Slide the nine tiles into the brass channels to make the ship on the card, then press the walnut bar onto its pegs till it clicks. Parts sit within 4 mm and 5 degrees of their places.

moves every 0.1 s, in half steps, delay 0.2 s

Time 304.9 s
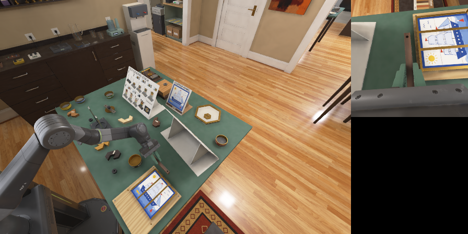C547 R470705343544579458430501429015e388600325

R464494375
R466502376500502500500
R466508376
R466514380
R468516386
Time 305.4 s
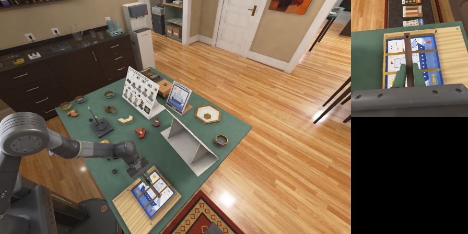C547 R460704307543579457429501430015e388584309

R471514406
R479512432
R489506464
hold
hold
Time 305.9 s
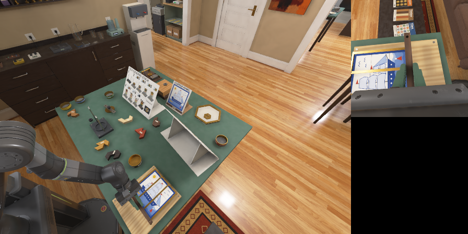C547 R454707289543579457429501430015e391580297

hold
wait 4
R498524500
R500544498
R500534498
hold
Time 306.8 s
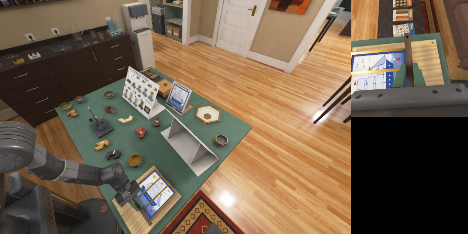C547 R454712289543579457429501430015e394583299

hold
hold
hold
R500502498
R498506498
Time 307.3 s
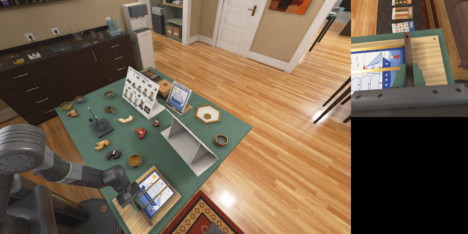C547 R454714289543579457429501430015e395584299

R498508498
R498508500
R500510500
R500510500
R498512498500500502500
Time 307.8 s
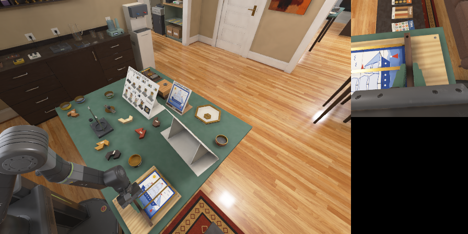C547 R454716289543579457429501430015e396586299

R498510498
R498506500
hold
hold
R498500498500500500510
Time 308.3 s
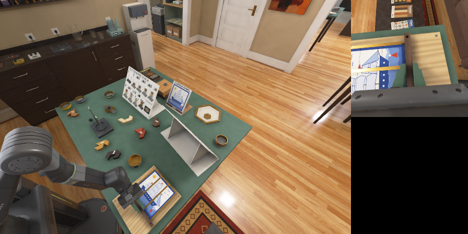C547 R454718289543579457429500430015e397588300

R498500498500500500509
hold
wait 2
R498498500
hold
R494490504
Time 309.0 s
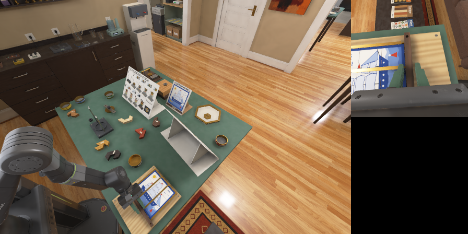C547 R454718289543579457429500430024e397588300

R490484508
R482486514
R480492518
R486496512
hold
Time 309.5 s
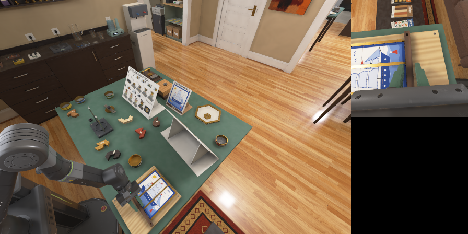C547 R451716292543579457429500430024e394586302

hold
R500500498500500500476
hold
hold
hold
hold
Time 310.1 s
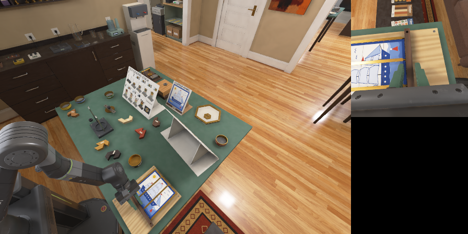C547 R451716292543579457429500430024e394586302

hold
hold
R498500500
R498504500
hold
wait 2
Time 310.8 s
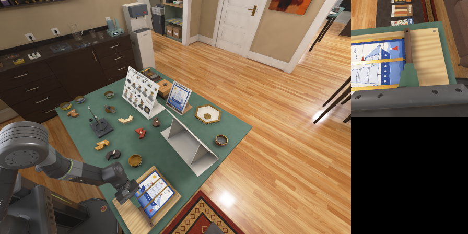C547 R450716293543579457429500430000e394586303

R498502498
R498506498
R500510498
R500512498
R500518498
R500522498
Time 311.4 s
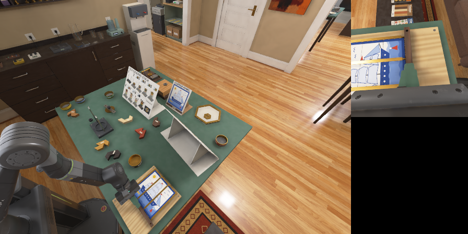C547 R450717293543579456429500430000e395587303

R500526498
R500500498500500500500
R500500498502500502500
hold
hold
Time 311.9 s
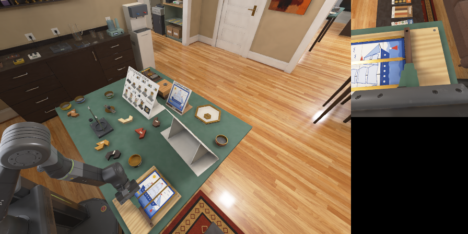C547 R451717293544578456429500430000e395587303

hold
hold
R498500496500500502500
R496498496
R496494496502500502528
R498494496502500502500
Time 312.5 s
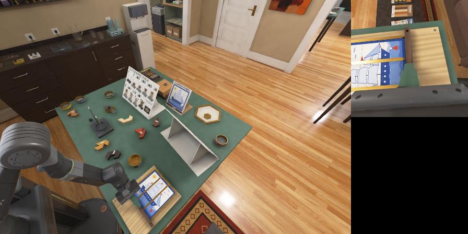C547 R451717292542579456428500430000e394587303

hold
hold
hold
hold
R498500498
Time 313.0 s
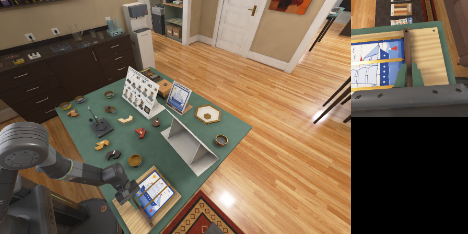C547 R450716292542580457428500430029e394586302

R498508498
R498514500
R498510500
hold
hold
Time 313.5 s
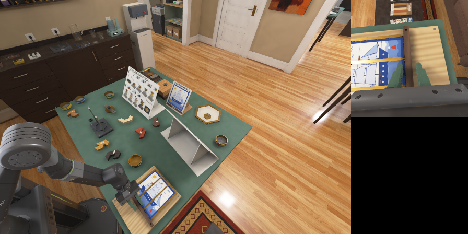C547 R450718292542580457429500430029e395587303

R500498498500500500481
hold
hold
R498500498
hold
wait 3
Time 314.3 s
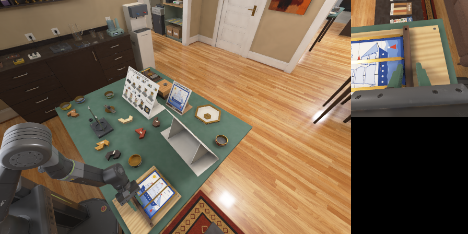C547 R450718292542580457429499430027e395587303

hold
R496496496
R496494496500500500494
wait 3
R498498498500500500500
hold
hold
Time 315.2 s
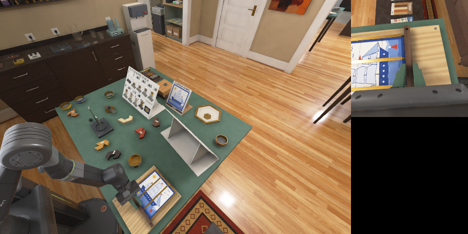C547 R451718292542580457429500430015e395587303

hold
R498500498
hold
hold
hold
R498500498500500500513
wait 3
R500498500
